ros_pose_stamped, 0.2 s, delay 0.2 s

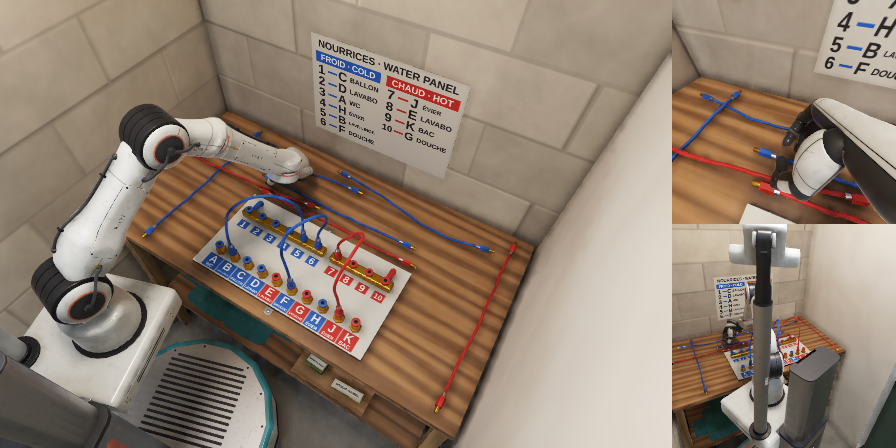R 703 -189 37, 7 47 -88, 95 -31 -9, 10, tips 24 44 155, 25 89 157, 9 61 105, -14 57 93, -30 56 84. Base. Camera -221 -623 1124, 58 14 -80, 24 -97 0
pose: {position: {x: 0.7029, y: -0.1893, z: 0.0368}, orientation: {x: -0.792, y: -0.560, z: -0.170, w: 0.175}}
gripper: {position: 0.0097}
thumb: {thumb_x: 0.0244, thumb_y: 0.0442, thumb_z: 0.1548}
index: {index_x: 0.0248, index_y: 0.0891, index_z: 0.1568}
middle: {middle_x: 0.0087, middle_y: 0.0614, middle_z: 0.1049}
ring: {ring_x: -0.0139, ring_y: 0.0571, ring_z: 0.0934}
little: {little_x: -0.0299, little_y: 0.0555, little_z: 0.0842}
base: {forward: 0.0000, left: 0.0000, turn_left: 0.000}

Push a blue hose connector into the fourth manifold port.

pose: {position: {x: 0.7094, y: -0.1696, z: 0.0186}, orientation: {x: -0.787, y: -0.564, z: -0.176, w: 0.180}}
thumb: {thumb_x: 0.0240, thumb_y: 0.0439, thumb_z: 0.1548}
index: {index_x: 0.0253, index_y: 0.0888, index_z: 0.1566}
middle: {middle_x: 0.0083, middle_y: 0.0620, middle_z: 0.1049}
ring: {ring_x: -0.0140, ring_y: 0.0569, ring_z: 0.0932}
little: {little_x: -0.0300, little_y: 0.0558, little_z: 0.0841}
base: {forward: -0.0001, left: 0.0000, turn_left: 0.000}
